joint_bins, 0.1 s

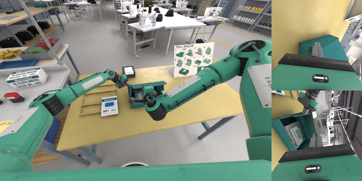R joints 101 26 -124 134 7 -90 29, 551 -67 221, 94 14 -31, 31 5 95, 3. L joints 65 24 -76 67 107 -51 33, 722 10 68, 9 -74 -66, 9 -66 75, 0. Torso joints 623. Base. Camera 136 -4 634, 69 -3 -73, -4 -100 0

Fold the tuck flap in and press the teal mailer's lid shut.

118 126 123 124 106 118 129 0 127 127 128 127 128 129 126 0 131 128 128 128
